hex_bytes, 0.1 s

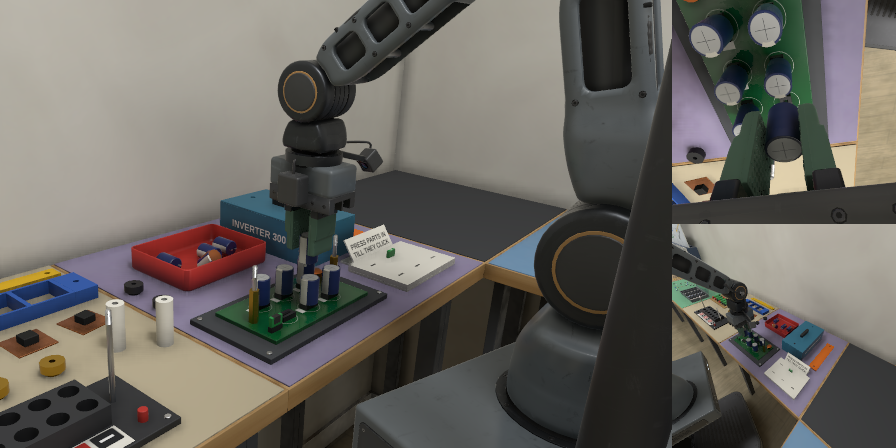R -15 265 723, 1 100 1, 80 0 -60, 24. Base. Camera 378, 2 32 95, 100 -7 0

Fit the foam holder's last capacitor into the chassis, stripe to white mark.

78A7F9886800800800FF5800800800
